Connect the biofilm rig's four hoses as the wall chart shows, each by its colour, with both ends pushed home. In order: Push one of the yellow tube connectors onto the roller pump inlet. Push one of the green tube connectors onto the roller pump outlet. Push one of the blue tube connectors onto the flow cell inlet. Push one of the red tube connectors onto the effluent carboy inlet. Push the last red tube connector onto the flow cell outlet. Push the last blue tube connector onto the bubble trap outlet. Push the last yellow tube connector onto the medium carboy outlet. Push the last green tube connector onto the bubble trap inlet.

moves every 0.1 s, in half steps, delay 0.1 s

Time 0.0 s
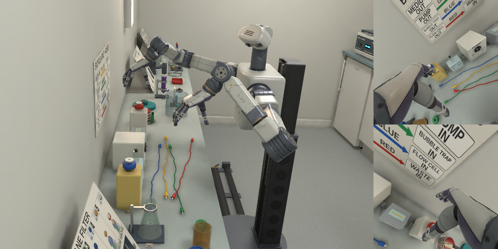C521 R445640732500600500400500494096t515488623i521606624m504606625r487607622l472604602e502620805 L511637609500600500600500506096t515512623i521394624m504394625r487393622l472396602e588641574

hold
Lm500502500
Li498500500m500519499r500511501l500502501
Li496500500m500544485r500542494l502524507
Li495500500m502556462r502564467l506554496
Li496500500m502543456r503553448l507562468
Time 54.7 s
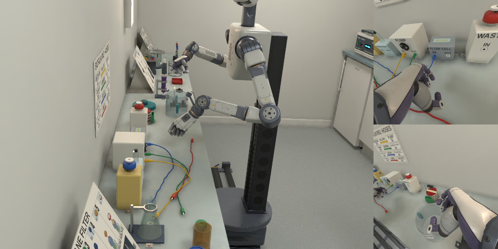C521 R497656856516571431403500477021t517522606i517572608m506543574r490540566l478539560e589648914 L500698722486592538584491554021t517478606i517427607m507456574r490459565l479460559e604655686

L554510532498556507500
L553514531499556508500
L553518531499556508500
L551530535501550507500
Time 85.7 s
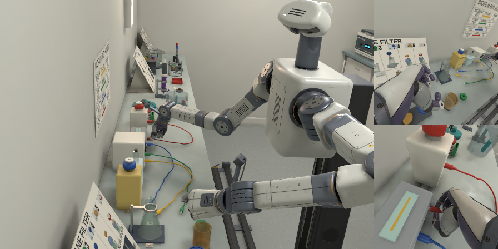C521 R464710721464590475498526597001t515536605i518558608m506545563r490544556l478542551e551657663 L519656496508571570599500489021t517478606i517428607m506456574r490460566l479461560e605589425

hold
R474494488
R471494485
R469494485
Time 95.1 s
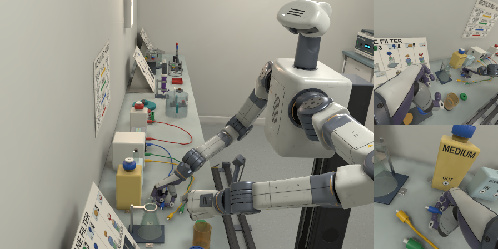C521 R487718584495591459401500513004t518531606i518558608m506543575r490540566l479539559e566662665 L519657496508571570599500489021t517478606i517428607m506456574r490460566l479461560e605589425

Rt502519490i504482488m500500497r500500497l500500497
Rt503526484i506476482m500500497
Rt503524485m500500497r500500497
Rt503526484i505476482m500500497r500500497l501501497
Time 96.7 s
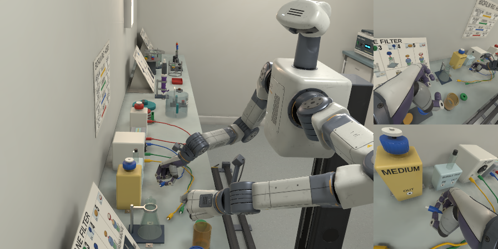C521 R487705604482591464427512567001t517535606i519557608m506545562r490542556l478542550e573664665 L518657496508571570599500489021t517478606i517428607m506456574r490460566l479461560e605589425

R500500574493558492500
R499504572493556492500
R497508571492556494500t503523485i506476482
R493514569490558495500t503521487i505478484e504510480
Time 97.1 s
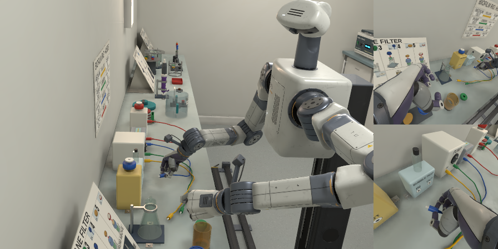C521 R487705619472591468460519590002t518535606i518557608m506545562r490543556l478542550e577666662 L518657496508571570599500489021t517478606i517428607m506456574r490460566l479461560e605589425

R479520565492554497500t502517490i504481488m500500499r500501499l500501499
R463524555495546497500t501512493i503485491r500501498
R461524534496528498500t502510494i503486492r500501499
R466518513t502512493i503485491l500500501
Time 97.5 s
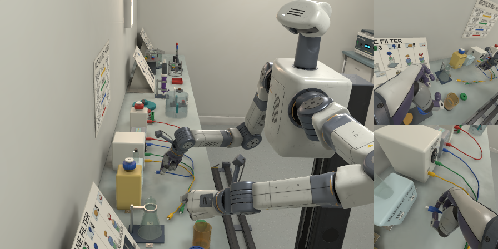C521 R482709632464590474495526597002t518534606i519557608m506545562r490543555l478543550e575669657 L518657496508571570599500489021t517478606i517428607m506456574r490460566l479461560e605589425

R480508504
Rt501511494i503486492m500500501r500500501
R500500500
hold
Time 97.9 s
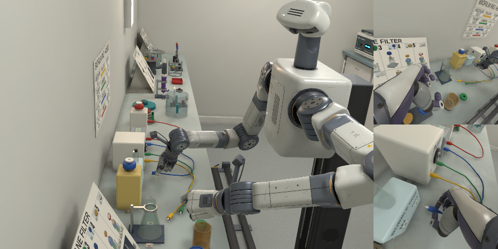C521 R478711633463590475497526596002t518534606i518557608m506545562r490544555l477542550e572669655 L518657496508571570599500489021t517478606i517428607m506456574r490460566l479461560e605589425

hold
hold
R489498499
R477498498
R472498498500500503500
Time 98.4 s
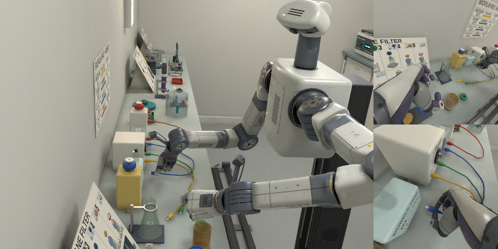C521 R477711633463590475497526597002t518534606i518557608m506545562r490543556l478542551e571669655 L518657496508571570599500489021t517478606i517428607m506456574r490460566l479461560e605589425

R472500498
R483498499
hold
hold
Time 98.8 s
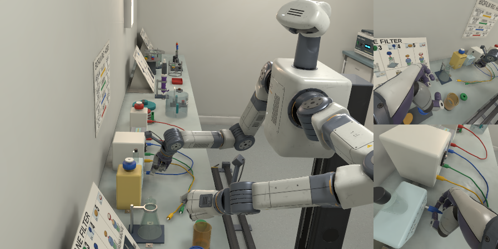C521 R472710633463589475496526597002t518534606i518557608m506545562r490543556l478542551e568669653 L518657496508571570599500489021t517478606i517428607m506456574r490460566l479461560e605589425

R500500500
hold
R496500501
R492500499
R489500499
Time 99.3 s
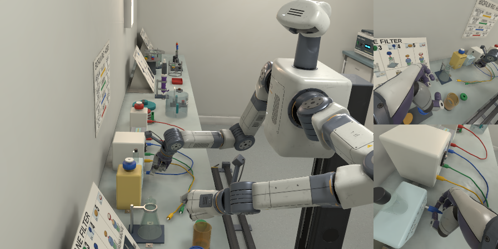C521 R472710633462589475496526597002t518534606i518557608m506545562r490543556l478542551e567669653 L518657496508571570599500489021t517478606i517428607m506456574r490460566l479461560e605589425

R489500499e489496502
Rt501513493i503485491
Rt502515491i504483488
Rt502518489i504480486
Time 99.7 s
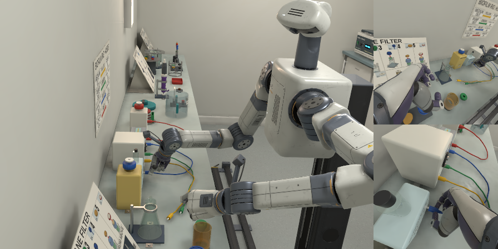C521 R471710633462589475497526597002t517534606i518557608m506545562r490543556l478542551e566668653 L519657496508571570599500489021t517478606i517428607m506456574r490460566l479461560e605589425

Rt503520487i505478484
Rt504524484i506476481
R489500496t504525483i506475480
R484498493
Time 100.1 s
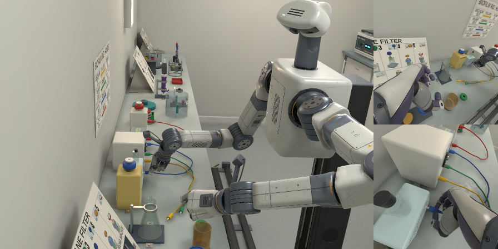C521 R470710633462589475497526596002t517534606i518557608m506545562r490543556l478542551e566668653 L519657496508571570599500489021t517478606i517428607m506456574r490460566l479461560e605589425

R477496491
R472496489
R468496488
R464494486
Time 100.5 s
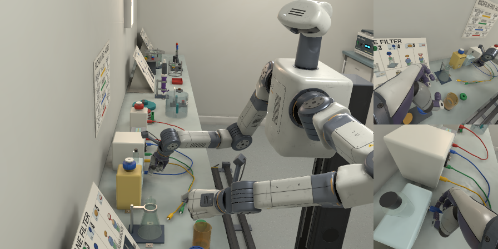C521 R469710632463589475497526597001t515536605i518558608m506545562r490543556l478542551e564668651 L519656496508571570599500489021t517478606i517428607m506456574r490460566l479461560e605589425

R465494487
hold
hold
hold
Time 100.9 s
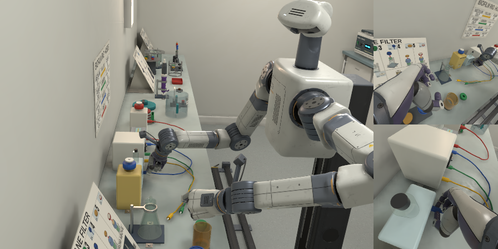C521 R467710632463589475498526597000t513537604i518559608m506545562r490543556l478542551e562668650 L519656496508571570599500489021t517478606i517428607m506456574r490460566l479461560e605589425

R490498495500498500500
R503500500500500500500
R503500500
R502500499
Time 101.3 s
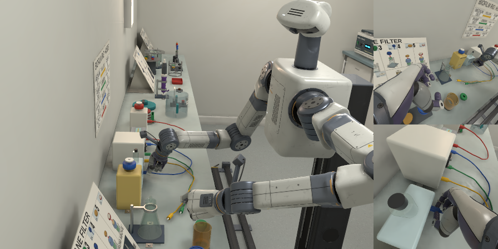C521 R468710632462589475498526597001t515536604i518559608m506545562r490543556l478542551e563668650 L518657496508571570599500489021t517478606i517428607m506456574r490460566l479461560e605589425

hold
hold
Rt504518489i505479487
R500498500t501507497i501492497
R507486502t500499500i500501500
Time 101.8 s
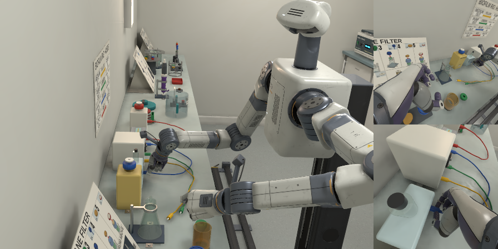C521 R468710632463589475498526597001t515536605i518559608m506545562r490543556l478542551e563668651 L518657496508571570599500489021t517478606i517428607m506456574r490460566l479461560e605589425

R516470500501496502500t500497500i500503500
R534450481504482502500t500495499i500504498e518494527
R550440454508466501500t500487501i499512498m500499505r500498503l500499501e524492534
R557456425513454502500t501488502i499511499m500498507r500499503l500498503e524496524
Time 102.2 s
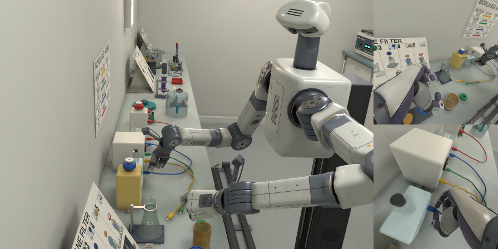C521 R471704631463589474493525597005t515533605i518562608m506545562r490543556l478542551e565668653 L518657496508571570599500489021t517478606i517428607m506456574r490460566l479461560e605589425

R553480405511446504500i499507500m500499508r500498507l501498504e522500513
R549494395511444506500m500499507r500499503l501498506e516502507
R549498392511442506500m500500505r500497504e511502504
R551502390509442508500r500498503l500500503e508502501
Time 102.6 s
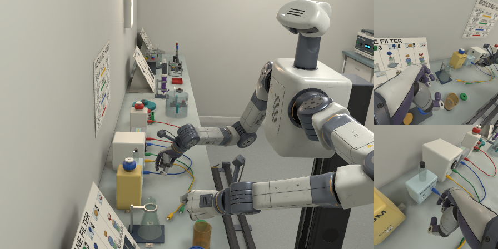C521 R483698612471591470458516589021t516522607i517572607m506544571r490541561l478540555e570667657 L518657496508571570599500489021t517478606i517428607m506456574r490460566l479461560e605589425

R549504392508442509500r500500504l501500502e506502498
R549510395508444509500r500501503e505502496
R548518396506444510500e502504493
R540532400503450510500l500500501e500508484
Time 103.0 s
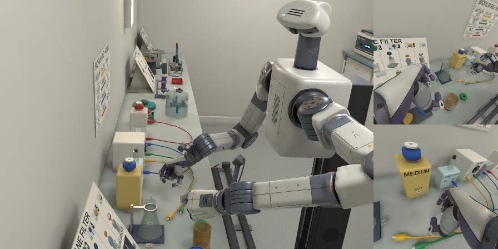C521 R493699589478592466424506565021t516522607i517572607m506543574r490540565l479540559e571668656 L518657496508571570599500489021t517478606i517428607m506456574r490460566l479461560e605589425

R531546410502462509500e499510477
R515546437501478504500
R500538469
R495522488
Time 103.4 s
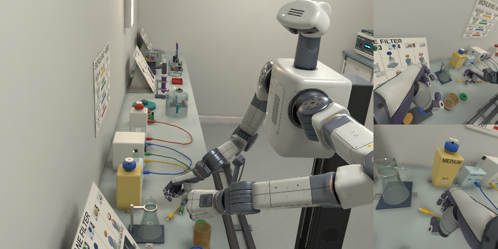C521 R500707571483592464409500542021t516522607i517572607m506543574r490540566l478540559e571670652 L518657496508571570599500489021t517478606i517428607m506456574r490460566l479461560e605589425

hold
hold
hold
R493506501t501505500i500495501
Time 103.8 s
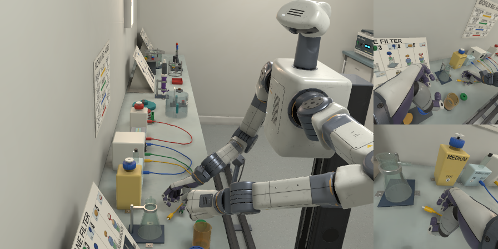C521 R500710570483591463409500541021t516522607i517572607m506543574r490540566l478540559e571670651 L518657496508571570599500489021t517478606i517428607m506456574r490460566l479461560e605589425

R489514499
R485526495i501495500
R486536493i501494500
R489534494t500501500i501494500
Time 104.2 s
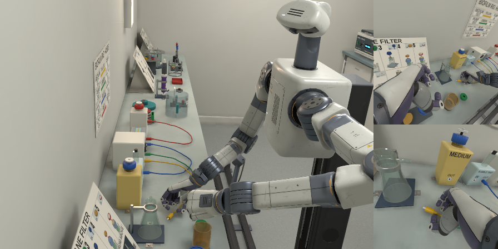C521 R497714569483591463409500541014t517526607i517567608m506543574r490540566l478540559e570671650 L518657496508571570599500489021t517478606i517428607m506456574r490460566l479461560e605589425

R495528494t500497500
R498518494i501495500
R499510496i501494500
hold
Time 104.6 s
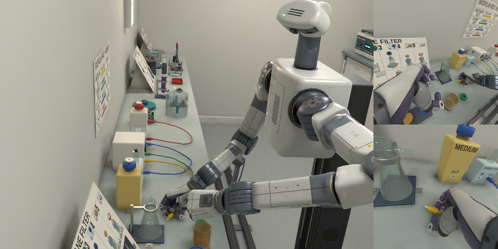C521 R496718568483591463409500541012t517525606i519560608m506543574r490540566l478540559e570671647 L518657496508571570599500489021t517478606i517428607m506456574r490460566l479461560e605589425

R502508499i500495500
Ri500495500
Ri500495500
Rt500504500i500496498
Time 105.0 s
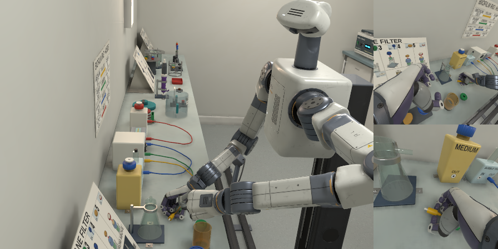C521 R496718568483591463409500541009t517525605i519554608m506543574r490540566l478540559e570671647 L518657496508571570599500489021t517478606i517428607m506456574r490460566l479461560e605589425

Rt501516495i503488491m500500498r500500498l501500498
Rt503525489i505481483m500500497r500500497
Rt503525487i506478481m500500497l501500497
Rt502525486i506475480m500500497r500500497
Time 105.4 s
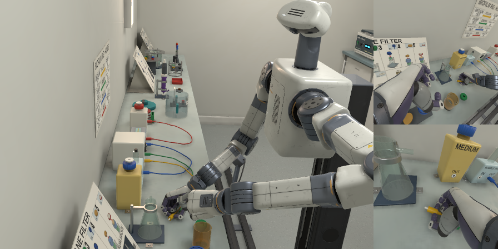C521 R496719567483591463409500541003t518531606i519554607m507544572r490540564l479540558e570672647 L519657496508571570599500489021t517478606i517428607m506456574r490460566l479461560e605589425

Rt502524485m500500497r500500497l500500498
R500504503m500500497l500500498
R501492504499504498500i507473478m500500497r500500497l500500498
R500476506500512497500e497500497
